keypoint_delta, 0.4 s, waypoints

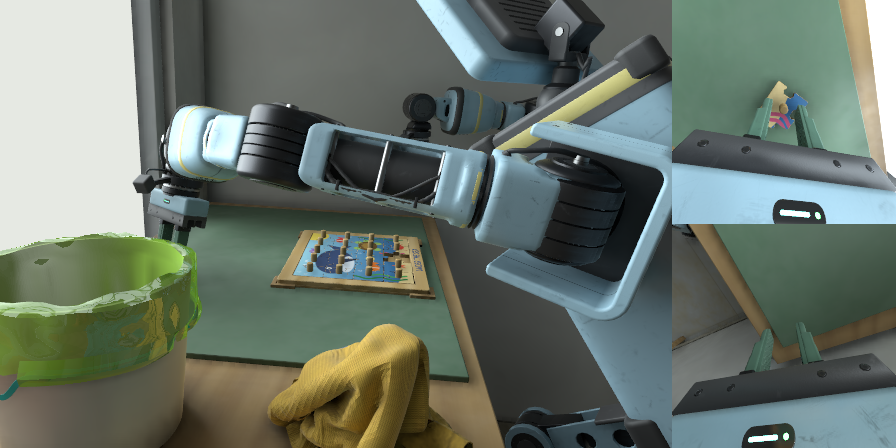R 207 248 1268, 0 100 1, -96 0 28, 33. L -282 310 835, -16 97 -18, -75 -1 66, 33. Base. Camera 348, 1 26 96, 100 -4 0

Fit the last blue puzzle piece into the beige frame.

R500500500 L499502499525499480476499522 B500500500
